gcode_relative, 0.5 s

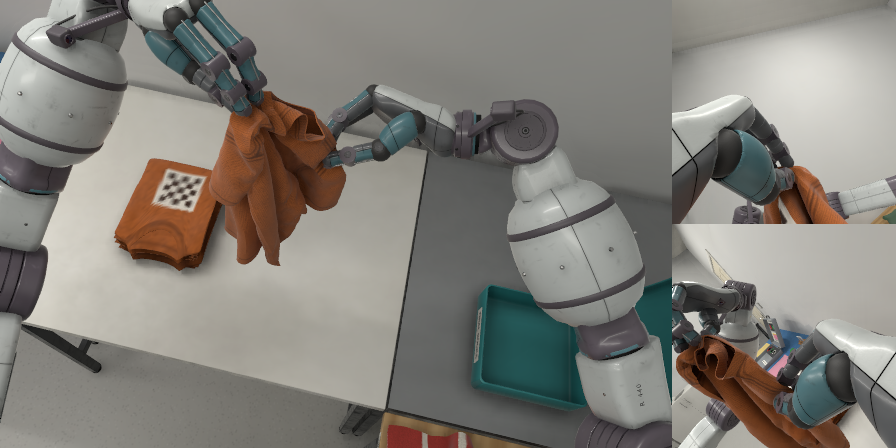R 702 -246 430, -45 83 -32, 88 48 1, 0, tips 22 52 151, 31 68 154, 6 66 153. L 682 -134 554, -58 -63 -52, 36 38 -85, 0, tips 23 -53 151, 29 -72 155, 6 -67 153. Base. Camera 295 -201 986, 47 -8 -88, -3 -100 7

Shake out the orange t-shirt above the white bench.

T1 G91 G1 X-16.9 Y-28.9 Z13.1 A-5.2 B-3.7 C-9.3 S0.0
T2 G91 G1 X-3.1 Y3.9 Z-10.6 A1.0 B-1.1 C3.9 S0.5
